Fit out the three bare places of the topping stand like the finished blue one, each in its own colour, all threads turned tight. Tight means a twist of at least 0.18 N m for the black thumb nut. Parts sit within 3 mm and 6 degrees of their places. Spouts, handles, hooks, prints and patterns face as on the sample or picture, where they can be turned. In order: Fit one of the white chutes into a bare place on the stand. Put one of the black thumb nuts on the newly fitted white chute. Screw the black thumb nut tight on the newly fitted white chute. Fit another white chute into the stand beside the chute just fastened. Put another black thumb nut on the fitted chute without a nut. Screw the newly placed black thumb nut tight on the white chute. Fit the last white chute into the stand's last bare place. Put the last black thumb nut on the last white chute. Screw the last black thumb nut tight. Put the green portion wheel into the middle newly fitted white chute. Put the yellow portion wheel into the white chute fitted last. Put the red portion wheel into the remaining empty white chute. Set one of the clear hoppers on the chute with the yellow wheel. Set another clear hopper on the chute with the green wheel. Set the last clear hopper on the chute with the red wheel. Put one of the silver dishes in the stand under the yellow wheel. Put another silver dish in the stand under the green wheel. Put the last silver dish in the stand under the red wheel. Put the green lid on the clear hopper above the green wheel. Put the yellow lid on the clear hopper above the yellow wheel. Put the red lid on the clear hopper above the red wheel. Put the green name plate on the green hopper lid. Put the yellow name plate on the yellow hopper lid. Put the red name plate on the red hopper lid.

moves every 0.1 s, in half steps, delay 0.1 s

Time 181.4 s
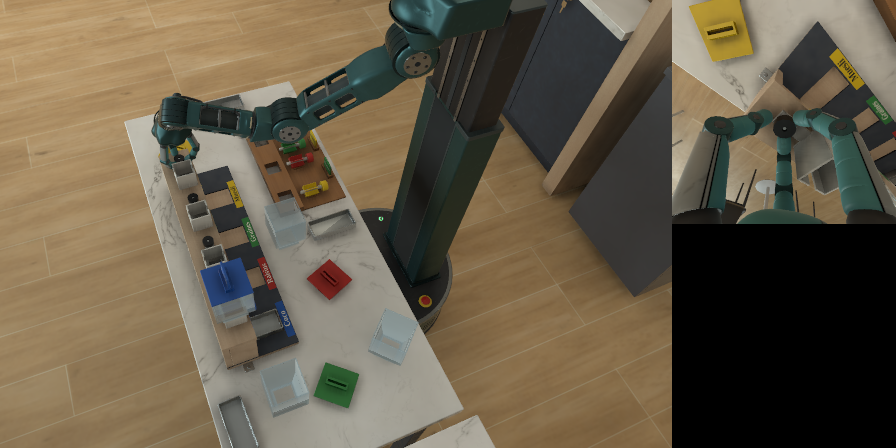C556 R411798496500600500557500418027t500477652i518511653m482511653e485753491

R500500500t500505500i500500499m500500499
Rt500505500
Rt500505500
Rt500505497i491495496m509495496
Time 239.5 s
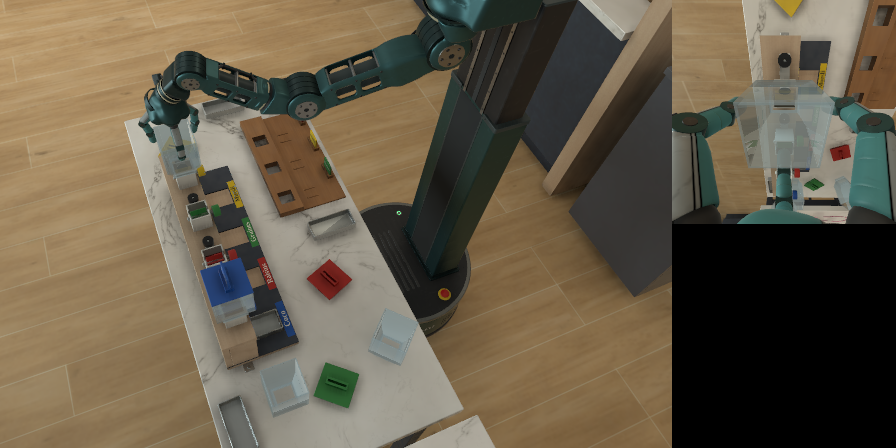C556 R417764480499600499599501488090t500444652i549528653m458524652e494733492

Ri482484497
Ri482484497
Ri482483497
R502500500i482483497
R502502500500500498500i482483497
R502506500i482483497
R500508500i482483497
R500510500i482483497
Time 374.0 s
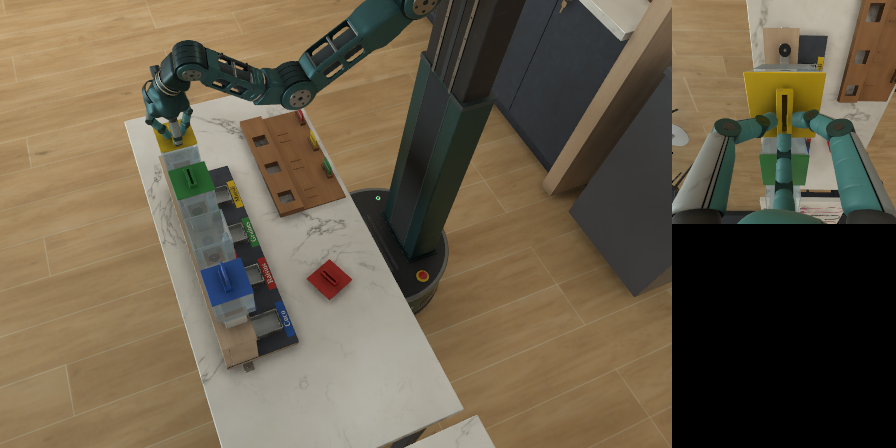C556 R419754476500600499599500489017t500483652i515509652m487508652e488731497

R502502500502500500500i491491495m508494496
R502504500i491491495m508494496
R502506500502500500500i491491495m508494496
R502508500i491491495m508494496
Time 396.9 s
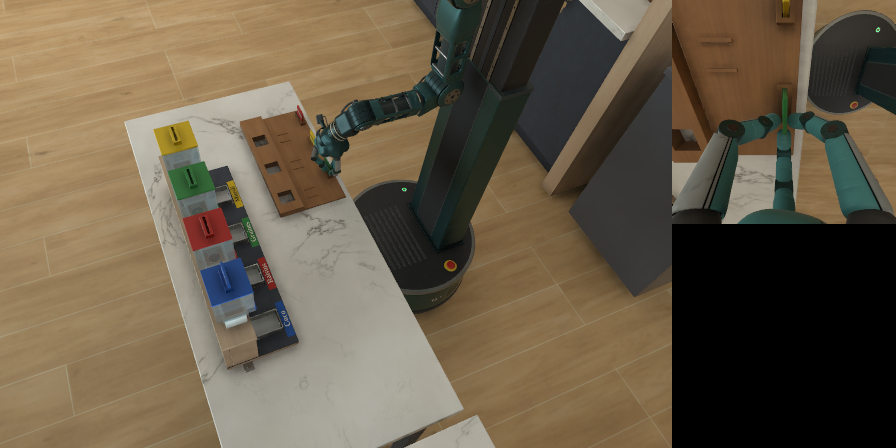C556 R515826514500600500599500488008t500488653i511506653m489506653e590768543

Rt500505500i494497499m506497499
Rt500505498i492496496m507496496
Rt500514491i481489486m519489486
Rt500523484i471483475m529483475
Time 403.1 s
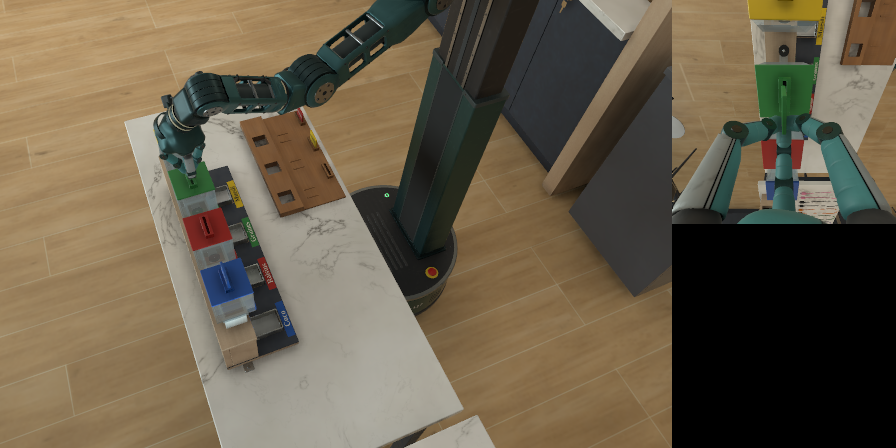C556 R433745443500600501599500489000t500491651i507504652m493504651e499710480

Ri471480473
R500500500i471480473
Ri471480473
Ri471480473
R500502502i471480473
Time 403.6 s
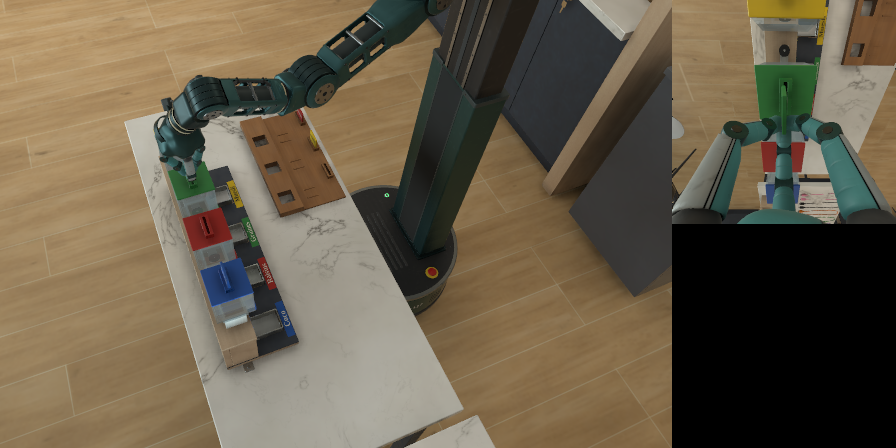C556 R433746443500600501599500489000t500491651i507504652m493504651e499711480

R502506502502500500500i471480473
R504506502502500498500t501523485i471480473
R504506502502498498500t501523485i471480473m527484478
Rt501523485i471480473
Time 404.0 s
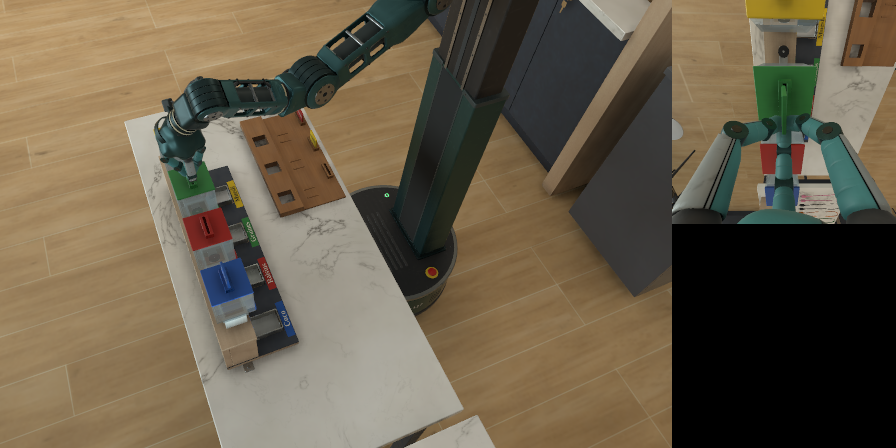C556 R433747444501600502599499490000t500491651i507504652m493504651e499711480

Rt501523485i471480473
Rt501523485i471480473
Rt501523485i471480473
Rt501523485i471479473
Rt501523485i471479473
Rt501523484i471479472
R500502500t501523484i471479472
R500502500500502498500t501523485i471479473m527484478
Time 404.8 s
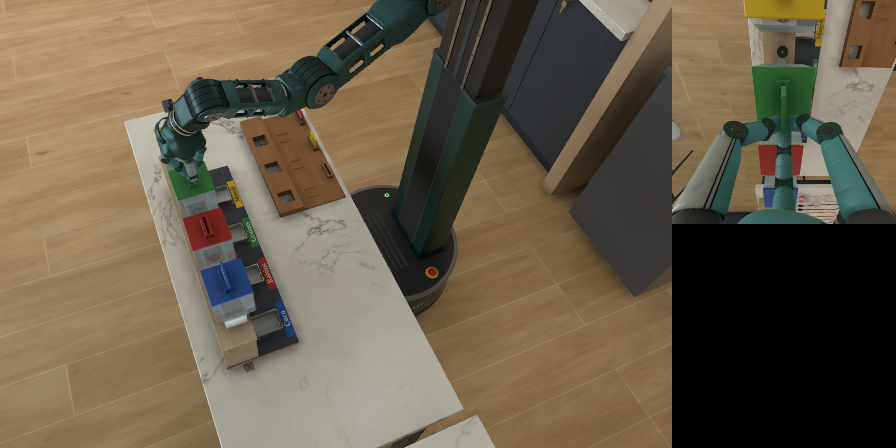C556 R434748444501600502599499490000t500491651i507504652m493504651e499711480

R500506500t501523485i471479473m527484478
R498508500t501523484i471479472m527484478
R500516500t501523484i471479472m527484478
R500518498t501523484i471479472m527484478
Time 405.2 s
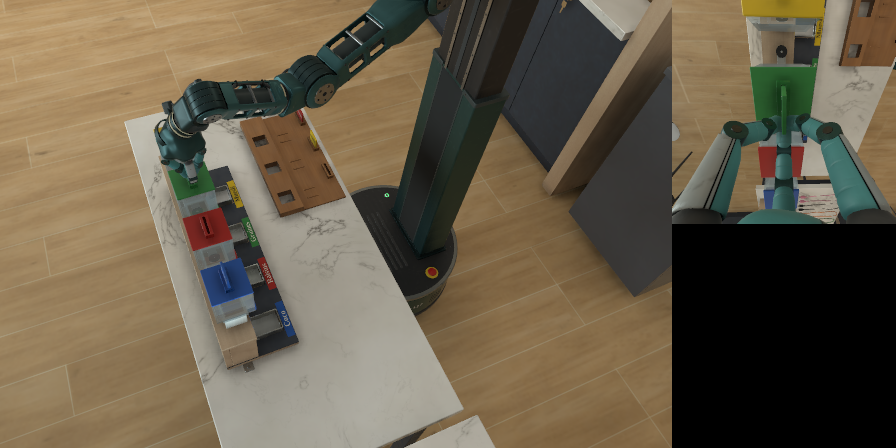C556 R433749444502600502599498489000t500491651i507504652m493504651e499711480

R500514498t501523484i471479472
Rt501523484i471479472
Rt501523484i471479472
Rt501523484i471479472
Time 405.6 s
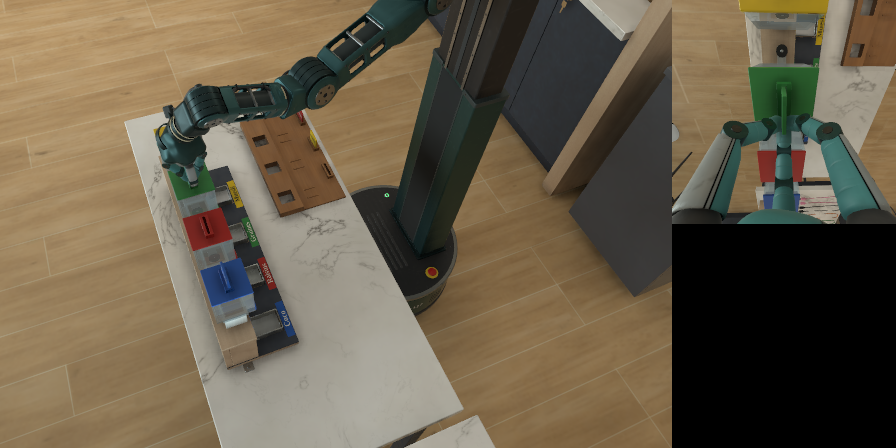C556 R433751444502600502599499489000t500491651i507504652m493504651e499712480

Rt501519488i475483479m522487483
Rt500508496i490493494m509495495
Rt500499500i501500500m499500500
Rt500499500
Rt500499500i501501500m499501500
Rt500498499i501501499m498501499
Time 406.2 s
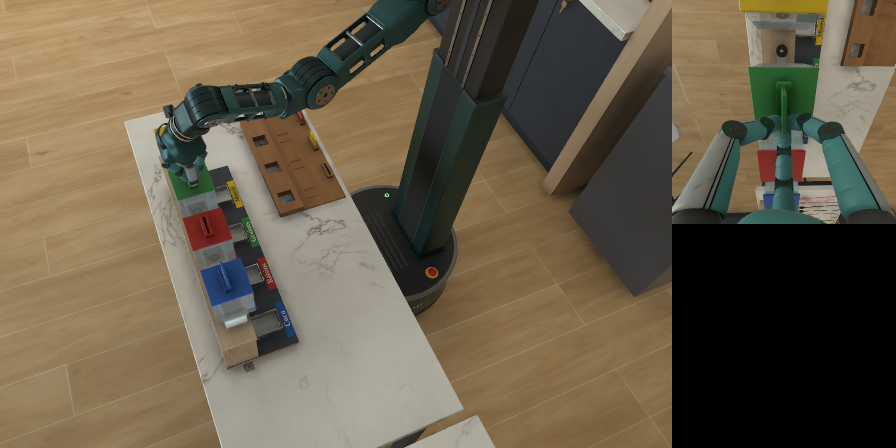C556 R433751444502600502599499489005t500489652i510506653m491505652e499712480

Rt500495499i505503499m495503499
Rt500491500i508504499m492504500
Rt500493501i506504500
Rt500497501
Rt500500501m498501501
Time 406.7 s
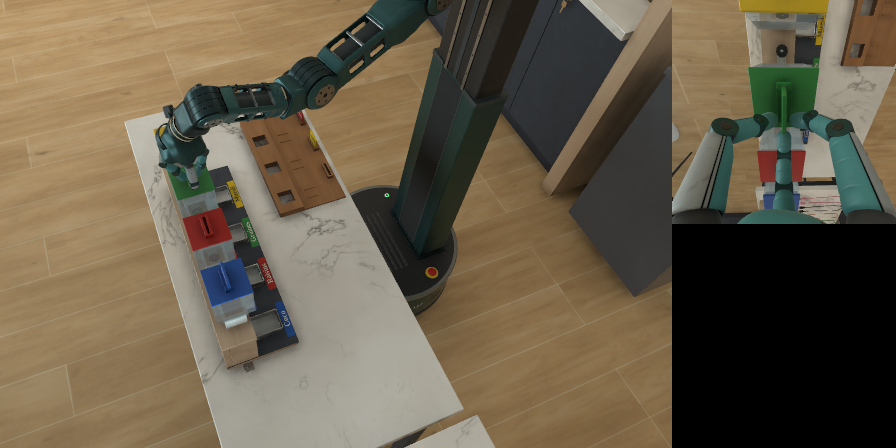C556 R433751444502600502599499489021t500481652i516509652m484509652e499712480

Ri500500501
hold
hold
hold
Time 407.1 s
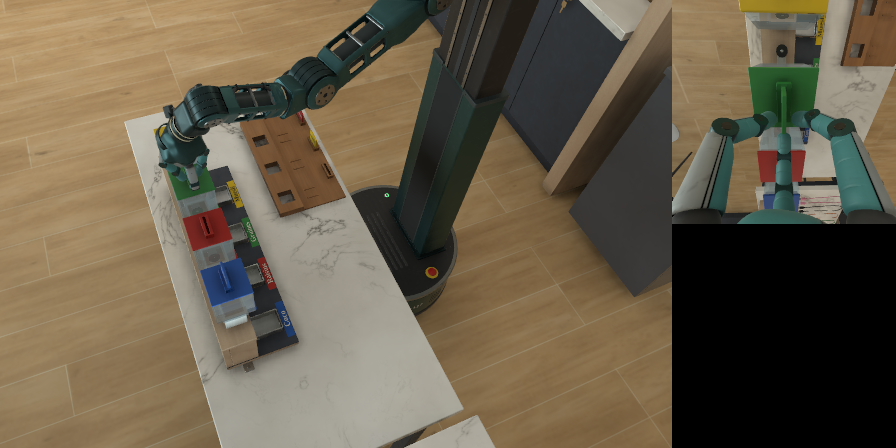C556 R433751444502600502599499489022t500481652i517510653m483510653e499712480

hold
hold
R500482500t500498500i502501500m498501500
R500464500
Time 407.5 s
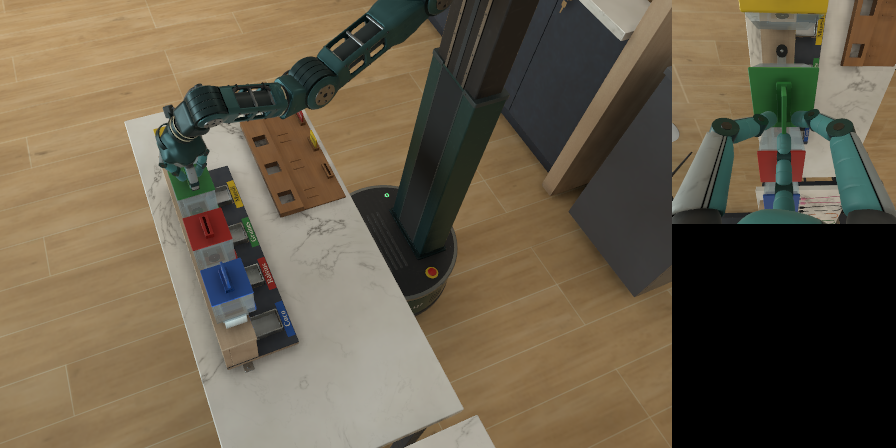C556 R433751444502600502599498489022t500481652i517510653m483510653e499711480

R502450504t500498500
R506450508500502500500
R514466522500506500500
R524490536502506500500
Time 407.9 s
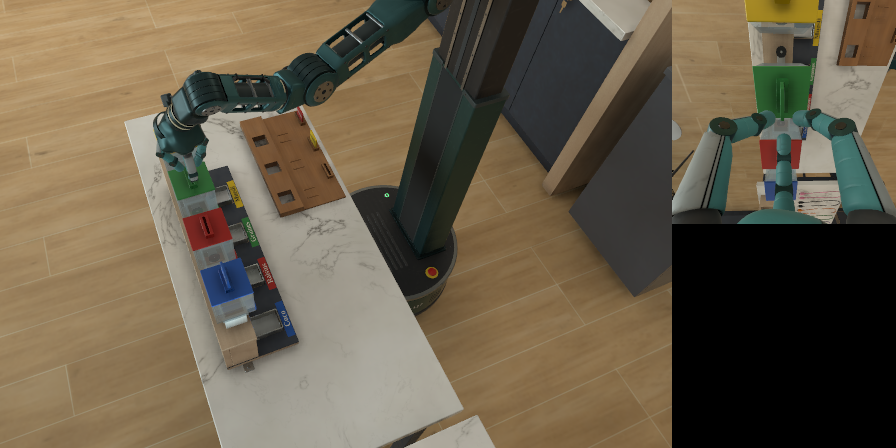C556 R434741445501600502599499488026t500479652i518511653m481511653e499710480

R537520556502508500500
R545542568500510500500
R551554577500512500500
R553556579500512498500
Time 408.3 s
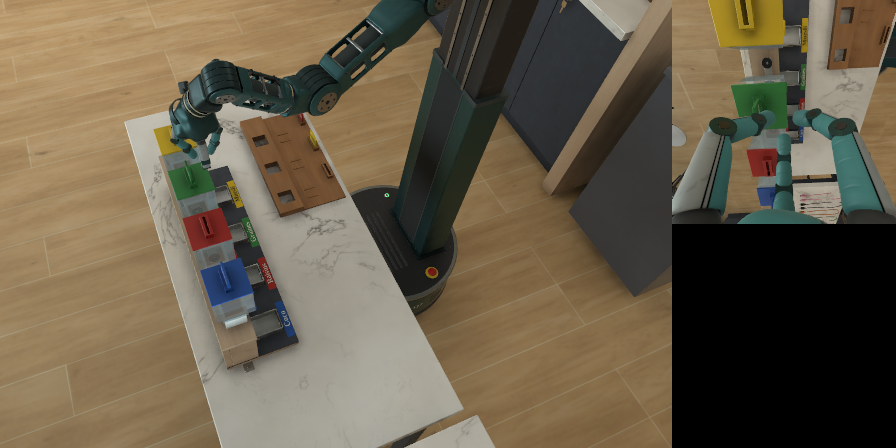C556 R442746457501600502598500482026t500479652i518511653m481511653e504728487

R553558579500512498500
R553558579500512500500
R553558579502512500500
R553556579502512498500
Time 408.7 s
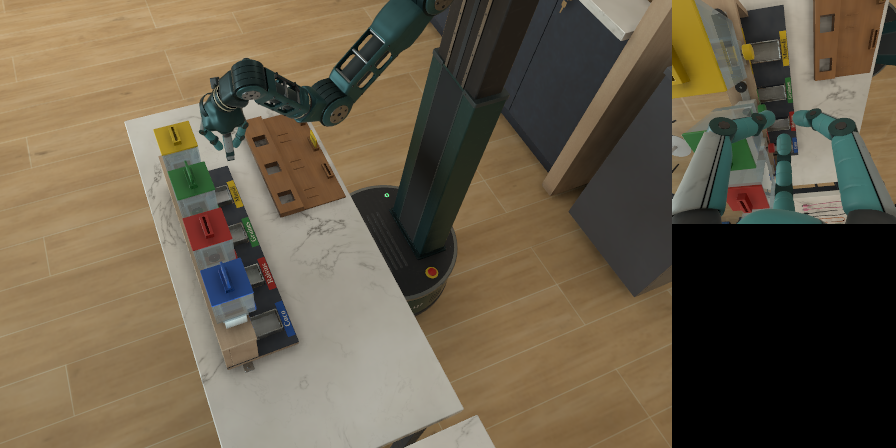C556 R455760476500600501596500472026t500479652i518511653m481511653e513745498

R553556579500512498500
R551556579500510500500
R553558579500510500500
R553556577502512500500
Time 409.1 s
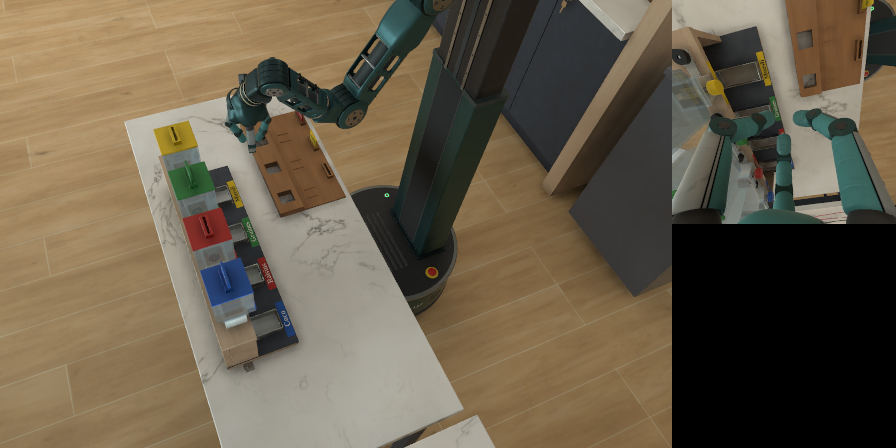C556 R465770491501600501594500465026t500479652i518511653m481511653e526758510

R551556577502512500500
R551556577500512500500
R551556579500512500500
R553556579500512500500
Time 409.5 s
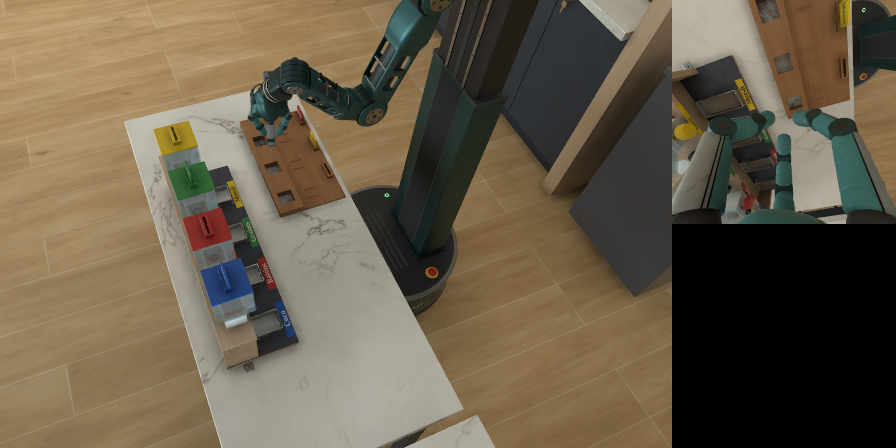C556 R478784509500600501590500456026t500479652i518511653m481511653e542765522

R553556577500512500500
R553556577500512500500
R553556577500512500500
R551556579502512500500
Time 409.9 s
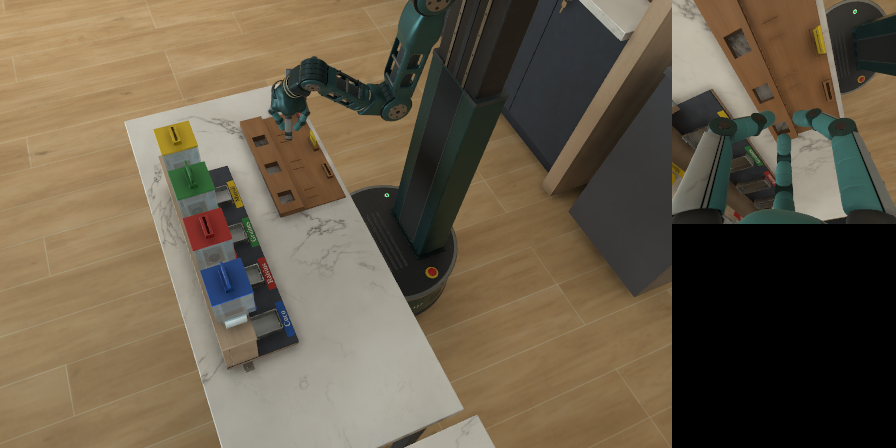C556 R489796526500600500585500448026t500479652i518511653m481511653e561768530

R551556577502510500500
R549554572500510500500
R541550560500510500500
R532546544500508500500
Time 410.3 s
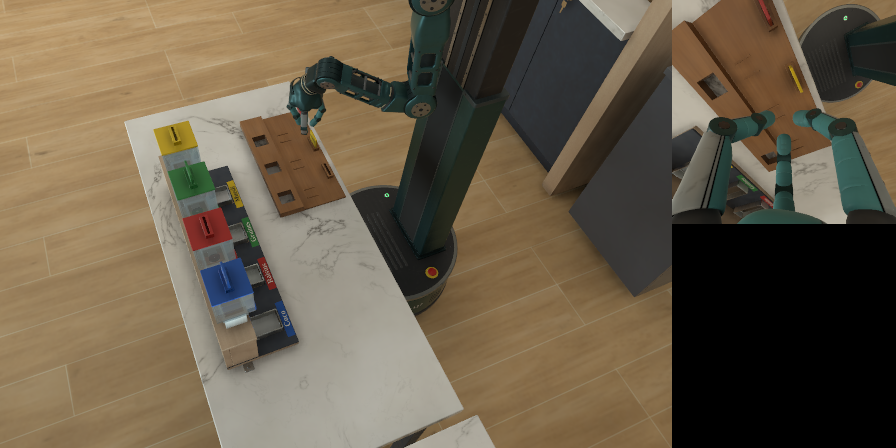C556 R498806540501600500582499442026t500479652i518511653m481511653e576767530

R518542526502504500500
R508534512
R502518502
R500506500500502500500
